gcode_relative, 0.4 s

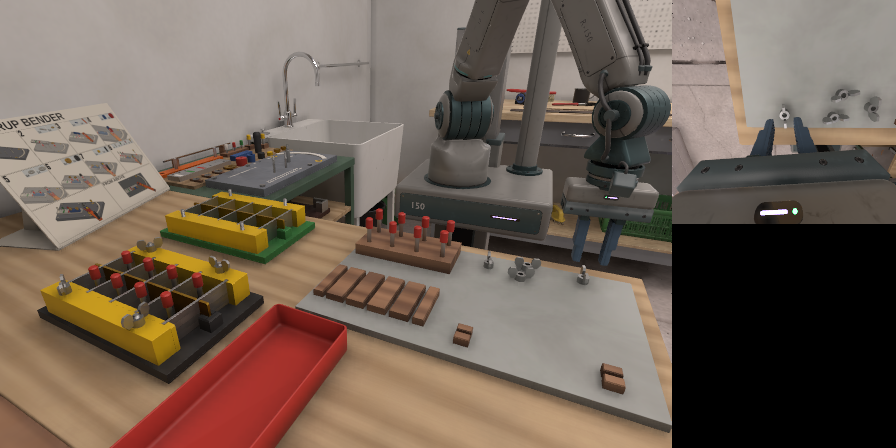R 368 275 64, 0 -1 -100, 8 -100 1, 27. Base. Camera 1043 167 371, -81 -43 -40, -46 89 -3

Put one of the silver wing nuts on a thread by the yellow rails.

G91 G1 X0.7 Y-0.1 Z-3.6
